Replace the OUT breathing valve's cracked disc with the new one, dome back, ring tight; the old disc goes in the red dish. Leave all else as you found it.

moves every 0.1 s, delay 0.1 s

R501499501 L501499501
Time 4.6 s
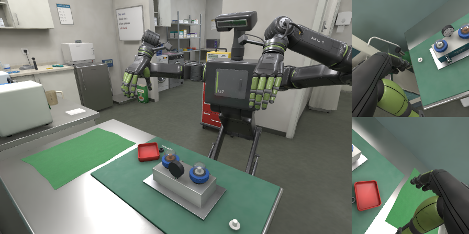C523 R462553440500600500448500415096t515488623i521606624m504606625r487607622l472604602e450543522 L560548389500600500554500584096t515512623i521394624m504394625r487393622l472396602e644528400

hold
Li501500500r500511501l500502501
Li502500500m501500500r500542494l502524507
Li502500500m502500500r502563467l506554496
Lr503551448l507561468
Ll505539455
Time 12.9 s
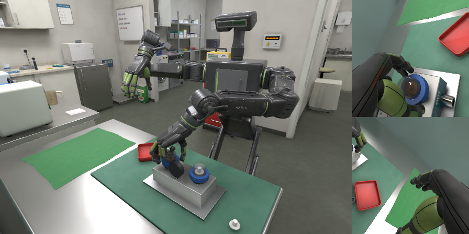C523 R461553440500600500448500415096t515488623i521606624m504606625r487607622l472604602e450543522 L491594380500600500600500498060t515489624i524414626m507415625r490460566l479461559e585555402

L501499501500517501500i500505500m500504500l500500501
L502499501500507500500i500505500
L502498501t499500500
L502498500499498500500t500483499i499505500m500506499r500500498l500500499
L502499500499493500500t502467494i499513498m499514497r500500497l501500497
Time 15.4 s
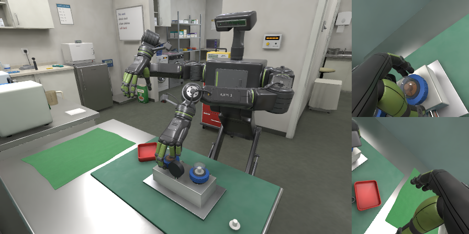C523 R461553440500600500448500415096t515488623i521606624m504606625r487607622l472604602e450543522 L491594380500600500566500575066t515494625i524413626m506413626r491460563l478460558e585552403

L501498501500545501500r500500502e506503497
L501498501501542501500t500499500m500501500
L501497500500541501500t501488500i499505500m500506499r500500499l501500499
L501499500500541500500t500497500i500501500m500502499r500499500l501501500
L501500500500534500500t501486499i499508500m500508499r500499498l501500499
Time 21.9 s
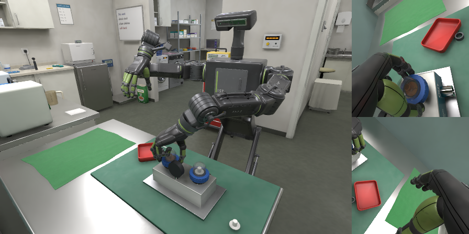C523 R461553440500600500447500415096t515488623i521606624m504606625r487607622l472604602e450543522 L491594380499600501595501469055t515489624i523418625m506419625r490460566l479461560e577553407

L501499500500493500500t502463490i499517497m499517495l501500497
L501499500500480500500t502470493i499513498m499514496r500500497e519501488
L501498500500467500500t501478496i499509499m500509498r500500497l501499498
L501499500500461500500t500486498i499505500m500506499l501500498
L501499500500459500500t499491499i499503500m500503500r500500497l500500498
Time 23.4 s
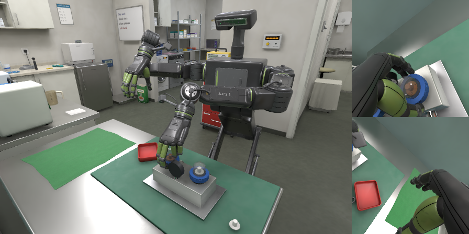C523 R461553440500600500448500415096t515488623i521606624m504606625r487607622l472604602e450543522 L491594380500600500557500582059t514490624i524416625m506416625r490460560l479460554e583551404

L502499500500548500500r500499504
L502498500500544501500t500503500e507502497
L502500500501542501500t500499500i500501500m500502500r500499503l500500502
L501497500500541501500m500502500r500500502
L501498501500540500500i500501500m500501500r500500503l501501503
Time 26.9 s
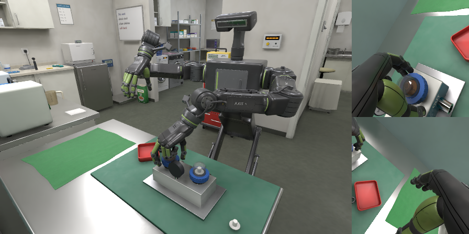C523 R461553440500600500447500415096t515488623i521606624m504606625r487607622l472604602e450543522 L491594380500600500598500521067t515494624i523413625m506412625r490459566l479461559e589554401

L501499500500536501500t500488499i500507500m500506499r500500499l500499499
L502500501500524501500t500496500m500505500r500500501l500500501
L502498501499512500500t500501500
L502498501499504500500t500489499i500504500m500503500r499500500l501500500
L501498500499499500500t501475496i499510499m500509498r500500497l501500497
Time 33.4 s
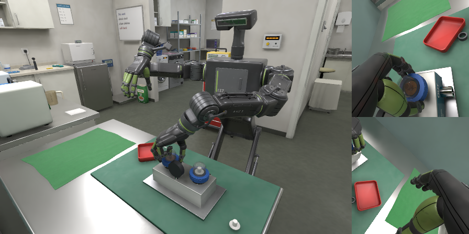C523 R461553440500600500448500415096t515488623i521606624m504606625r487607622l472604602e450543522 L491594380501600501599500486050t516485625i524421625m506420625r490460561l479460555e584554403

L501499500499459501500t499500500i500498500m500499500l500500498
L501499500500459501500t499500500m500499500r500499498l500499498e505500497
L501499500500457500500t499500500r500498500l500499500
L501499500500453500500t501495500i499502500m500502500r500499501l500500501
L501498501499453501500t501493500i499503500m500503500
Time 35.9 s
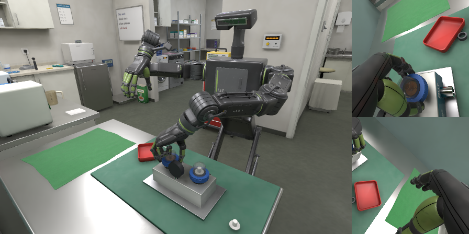C523 R461553440500600500448500415096t515488623i521606624m504606625r487607622l472604602e450543522 L491594380500600500598500482051t516486625i524421626m507420625r490460559l479460554e584553403

L502499500500460501500t500494500i499502500m500502500l500499498
L502499500500459501500t500495500i500502500r500498500l500500499
Re500500499 L502499500500459500500t501496500i500501500r500499502l500500501e499500500
Re500501499 L501499500500455500500t501494499i500503499l501501502e487506506
L501499500500450500500t501493499m499504499
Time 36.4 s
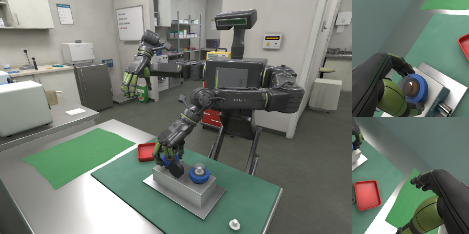C523 R461553440500600500447500415096t515488623i521606624m504606625r487607622l472604602e450543522 L491594380500600500589500546053t515487625i524420626m507419626r490458558l478459552e589551401

L501498500500460501500t500497500i500501500m500502500r500500499l500500499
L501498500500478501500t500501500i500499500m500499500
L502498500500491500500t500503500i500497500m501497500
Lt501504500i500495500m500495500
Lt501504500i500495500m500495500
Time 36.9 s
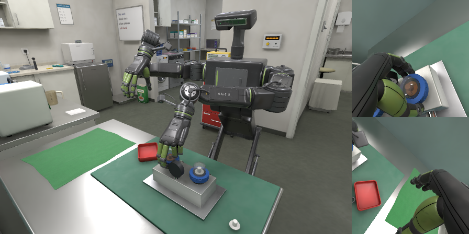C523 R461553440500600500448500415096t515488623i521606624m504606625r487607622l472604602e450543522 L491594380499600500550500587056t515489624i524418625m507418626r490458558l478459552e582551404

L501499501r500500502l500500502
Lt500501500m500499500
L501499501500502500500r500503504l501501505
L502499500500506500500t500502500i499498500m500498500r500502504
L502499500500521500500l501501504
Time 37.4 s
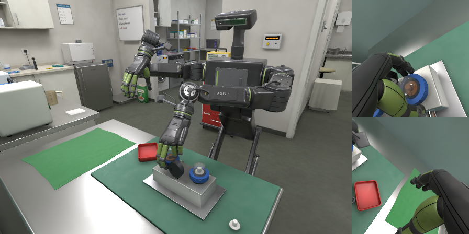C523 R461553440500600500448500415096t515488623i521606624m504606625r487607622l472604602e450543522 L491594380500600500552500585064t515492624i524414625m507414626r490460562l479460556e582551404

L502500501500539500500r500500502l500500502e520504489
L502500500500547500500r500500502l500500502
L502498500501545500500e509502496
L501498501501543501500r500499502
L500498501500542501500t500493500i500504500m499504499r500499500l500500499
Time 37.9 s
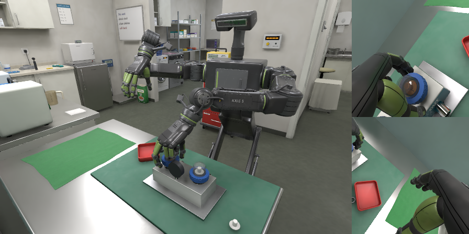C523 R462553440500600500448500415096t515488623i521606624m504606625r487607622l472604602e450543522 L491594380501600501595499531067t515494624i523412625m507412625r490460565l479461560e589553401

L501500501500541500500t500498500i500502500m500502500r500500501l500501500
L501498500500538500500t500490500i500505500m500505500r500500499l500500499
L502499501500526501500t500496500i500505500m500505500r500500501l500500501
L502499501499513501500m500505500
L502498500499505500500t500491499i500504500m500504499r499500500l501500500
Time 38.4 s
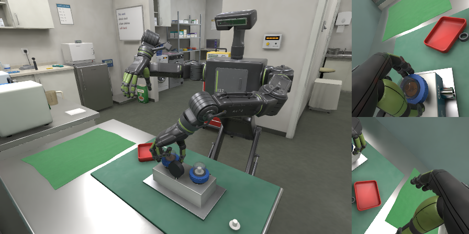C523 R461553440500600500447500415096t515488623i521606624m504606625r487607622l472604602e450543522 L491594380500600501596500473056t515489625i523417625m506417625r491460566l478461559e578553406

Lt501474496i499511499m500510498r500500497l501500497
L502499500500497500500t502466492i499515498m499514497r500500497
L501499500499490500500t501471493i499512498m499512497r500500497
L501499500499477500500t501474494i499512498r500500497l501500497
L501499500499465500500t500481497i499509499m500509499r500500497e529500484
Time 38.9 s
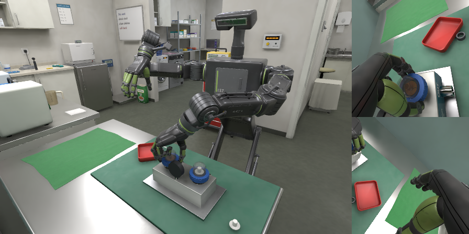C523 R462553440500600500448500415096t515488623i521606624m504606625r487607622l472604602e450543522 L491594380500600500597500475049t516485624i524421625m506421625r490460563l479461557e579554406

L501499500500460501500t499488499i500505500m500505500r500500497
L502499500500459501500t499491499i500503500m500504500r500500497l500500498
L501499500500458500500t499493500i500503500m500503500l500500498e502501500
L501499500500455500500t500495500i499502500m500503500r499499499l500499499
L501499500500451500500t500495500m500502500r499498500l500499500
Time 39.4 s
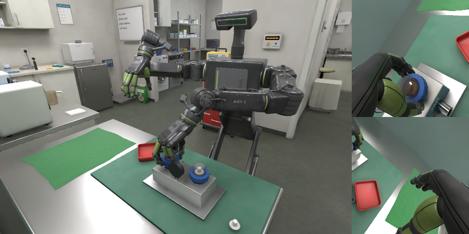C523 R461553440500600500447500415096t515488623i521606624m504606625r487607622l472604602e450543522 L491594380500600500590500543051t515487625i524421626m506420625r491460559l479461553e589553401

L502499499499457501500t501497500i500501500m500501500r500499500
L502499500499474501500t500499500i500501500r501501500l500501500
L502499500500490500500t500502500i500498500m500498500
L502499500501501500500t500504500i500496500m500496500r500501500
L502499500501514500500t500502500i500498500m500498500
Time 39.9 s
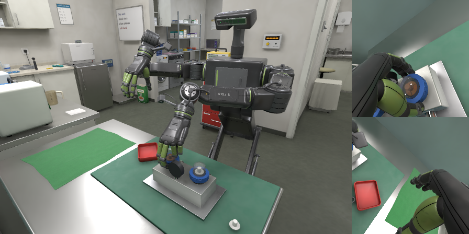C523 R461553440500600500447500415096t515488623i521606624m504606625r487607622l472604602e450542522 L491594380500600500551500586054t515488625i524420626m506419626r491460559l479461553e582551404

L501499501500534500500t500503500i500497500m500497500
L501499501500547500500t500505500i500495500m500495500r500500502l500500502e519501490
L502499501500547500500
L501498500500543501500t500501500i500499500m500499500r500500505l500499504e503504499
L500498501501542501500t500498500r499499504l500500503
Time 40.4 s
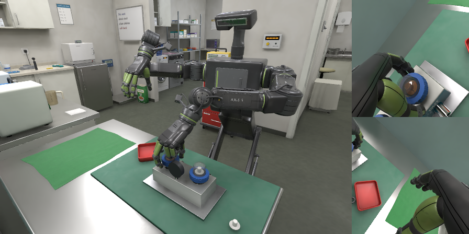C523 R462553440500600500448500415096t515488623i521606624m504606625r487607622l472604602e450543522 L491595380500600500594499535067t515494625i524413626m506412626r491461561l478461555e589553401

L501498501500541500500l500500503
L502499500500540500500i500502500m500504500r500499503l501501503
L501499501500529501500t500497500i500504500m500505500r500500502
L501499502500517501500m500505500
L503499500499507500500t500497500i500504500m500504500
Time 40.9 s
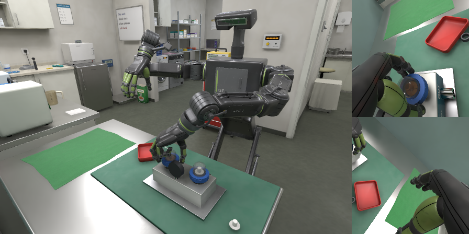C523 R461553440500600500447500415096t515488623i521606624m504606625r487607622l472604602e450543522 L491594380500600501597500475061t515492625i524416626m506416626r490460566l479461560e579554406

Lt500497500i500503500
L502498500499497500500t500497500
L502499500500493500500t500497500
L502499500500482500500t500496499i500503499m500503499
L502499501500469500500t501480497i499511498m500511497r500500498l500499498e527501484
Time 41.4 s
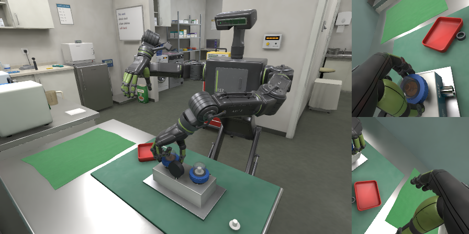C523 R461553440500600500448500415096t515488623i521606624m504606625r487607622l472604602e450542522 L491594380500600500596500473054t515489625i524420626m506419626r490460566l479461560e579554406

L502499501500462501500t504466492i498518497m499517495r500500497l500500497
L502499501500459501500t504470494i498515498m499515496l501500497
L501498501500458500500t503479497i499511499m500511498r500500497l501500497e504501499
L501498501500456500500t503489499i499507499m500507499r500500497
L501499501500452501500t502493499i499505499m500505499l500500498
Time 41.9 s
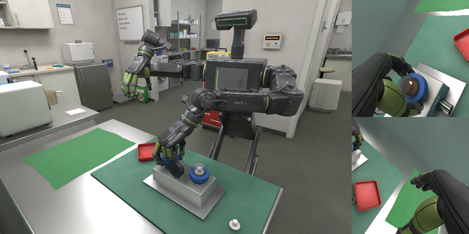C523 R461553440500600500448500415096t515488623i521606624m504606625r487607622l472604602e450542522 L491594380500600500592500538050t514486624i524421625m506421625r490460563l479461556e589553401

L501498501500454501500t501496500i499503500m500503500
L501498501500469500500t500498500i500501500m500501500r500500501l500500501
L501498501500484500500t499500500i500499500m500499500
Lt500502500i500497500m500497500
Lt501505500i500495500m500495500r500500501
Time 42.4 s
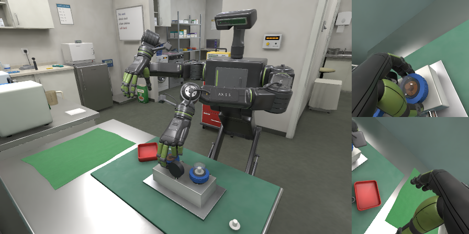C523 R461553440500600500448500415096t515488623i521606624m504606625r487607622l472604602e450542522 L491594380499600500551500586053t513488624i524420625m506420626r490460562l479461556e582551404

Lt502506500i500494500m500494500r500500502l500500502
L501499500t501504500i500497500m500496500
Lt501501500r500500502
L501499500500503500500t500499500r500500502l500500502
L502499500500510500500t500501500i500498500m500498500
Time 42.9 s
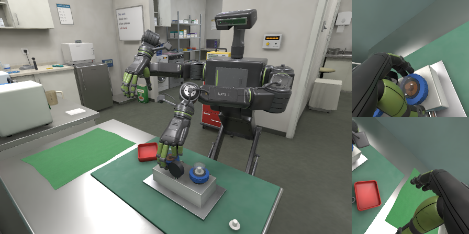C523 R461553440500600500448500415096t515488623i521606624m504606625r487607622l472604602e450542522 L491594380499600500550500586064t515493624i524414625m506414626r490460564l479461558e582551404

L502499500500528499500
L502500501500544500500e520503489
L502500500501548500500
L502498500501545500500e505503498
L501497501500542501500t500497500i500501500m500501499
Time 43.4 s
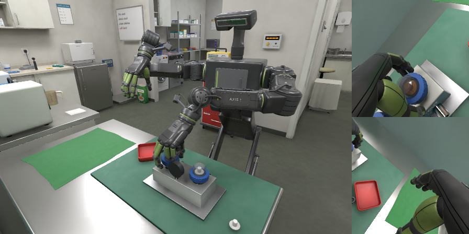C523 R462553440500600500448500415096t515488623i521606624m504606625r487607622l472604602e450543522 L491595380501600500588499547067t515494624i524412625m506412626r490460566l478461559e588553401

L501499501500541501500t501490500i500505500m500505499r500499499l500500499
L501500500500541500500t500496500i500502500m500502500r500499500l501500500
L501499501500533500500t501486499i499508500m500508500r500499499l501500499
L501499502500521501500t500502500i500505500m500505500r500500501l500500501
L502499501499510501500
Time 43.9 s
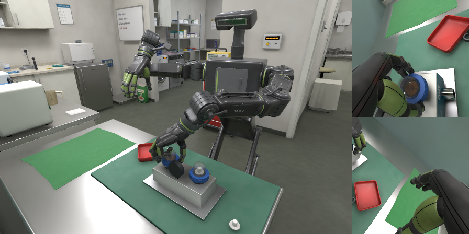C523 R461553440500600500447500415096t515488623i521606624m504606625r487607622l472604602e450543522 L491594380500600501597500477057t515488624i524416625m506416625r490459565l479461559e579554406

Lt499486498i500504499m500504499r500500499l500500499
L502498499499498500500t501472495i499510499m500509498r500500497l501500497
L502498500500495500500t502465492i499514498m500514497
L501498500500486500500t501473495i499512499m500512498r500500497l501500497
L501498500499472500500t500479496i499510499m500510498r500500497e525501484
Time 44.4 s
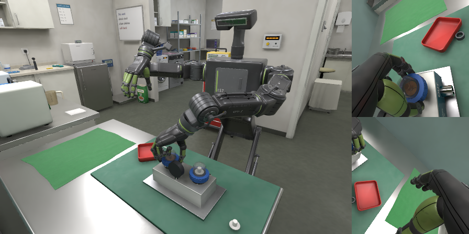C523 R462553440500600500448500415096t515488623i521606624m504606625r487607622l472604602e450543522 L491595380500600501596501471050t516485624i524421625m506420625r491460563l479461557e578554407

L501499500499462500500t500485498i499506499m500506499l500500498
L502499500500459500500t500489499i499504500m500504500r499500497l500500498
L502499500500459500500t500492500i499502500m500503500l500499498e508500497
L501499500500458501500t500494500i499502500m500502500r500499498
L501499500500454501500t500495500i499502500l500499499
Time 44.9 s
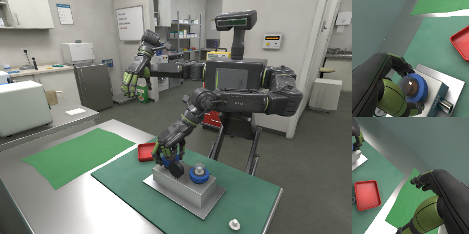C523 R461553440500600500448500415096t515488623i521606624m504606625r487607622l472604602e450543522 L491594380500600500594500534051t516486625i524420626m506420625r490460559l479461554e589553401

L501498500500451500500t500496500i500501500m500501500r500499501l500500501
L502497500500463500500m500502499r500499502l500500502
L502496500499480500500t501494499i500503499m500504499
L502496499500492500500t501492499i499505500m500505499
Lt501489499i499506500m500506499r499500498l500499498
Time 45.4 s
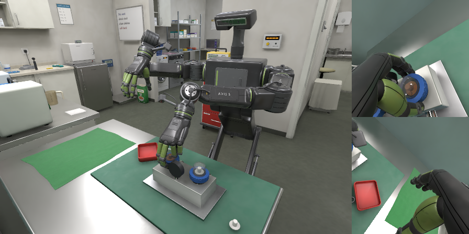C523 R461553440500600500447500415096t515488623i521606624m504606625r487607622l472604602e450543522 L491594380500600500552500586052t515487625i524420625m506419625r490458560l478460555e582551404

L502497500
Lt500490499i499503499m500504499r500499497
Lt500494499i499502499m500502499r500499498l500500499
L502498500t500495499r500499500l501500500
L502500500t500496500i500501500m500501500r500501501l501500501
Lt500498500m500501500r500500501l500500501
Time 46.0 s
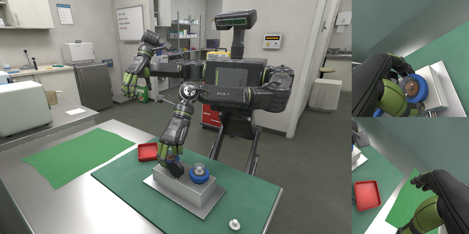C523 R461553440500600500448500415096t515488623i521606624m504606625r487607622l472604602e450543522 L491594380500600500550500587052t516487625i524420625m506420625r490458557l478459552e581551405

Lt500500501i500499500m500499500r500500499l499500500
L501499500500502500500t500502500i500497500m500497500
L501500501500507500500t500501500i500499500m500499500r500500499
L502500501500523500500t500502500i500497500m500497500
L502500501500541500500t500506500i500494500m500494500r500500501l501500501
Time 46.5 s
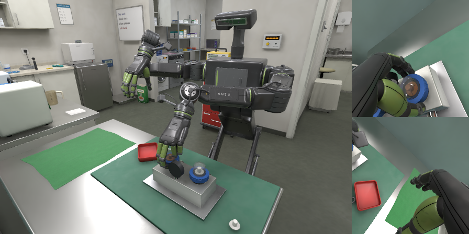C523 R461553440500600500448500415096t515488623i521606624m504606625r487607622l472604602e450543522 L491594380500600500557500582056t516489625i524418625m507418625r490458557l477459553e584552403

L502499500500548500500t499505500m500495500r500500502l501502503e519500491
L501499501501545500500r500503504l501501502e510493496
L500497501501543501500t499502499i500501500m499500500r500502508l501501506
L500498501500541501500t499493500i499505500m500504500r500501506l501501504
L501498501500541501500t499498500i500502500m500502500l500501504
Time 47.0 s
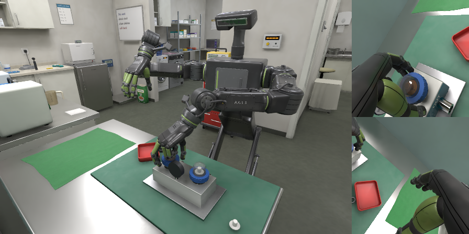C523 R462553440500600500448500415096t515488623i521606624m504606625r487607622l472604602e450543522 L491594380501600500598499522067t516494625i524413625m506413625r490460562l478460556e588552401

L502499501500537500500t500489500i499506500m500506500r500499500l501500500
L502499501500525500500t500497500i500505500m500505500r500500501l500500501
L502499501500512501500t500497500m500505500
L502499501499504501500t500488499i500505500m500505499r500500499l500500499
L502499500499500500500t502472494i499512498m500511497r500500497l501500497
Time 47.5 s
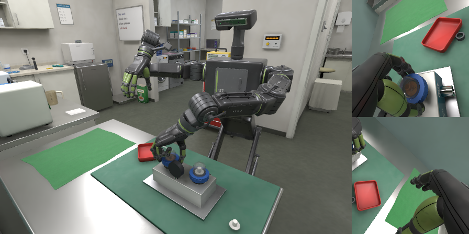C523 R461553440500600500447500415096t515488623i521606624m504606625r487607622l472604602e450543522 L491594380500600501595501470054t515489625i524420625m506419625r490460566l479461560e578553407

L502499500500496500500t503463490i499517497m500516495
L501498500500490500500t502469493i499515498m500513497r500500497l501500497
L501498500499477499500t501474494i499514498r500500497e522500488
L501498501499465500500t501482497i499510499m500510499r500500497l501500497
L501499501500460501500t501488498i499507499m500506499r500500497
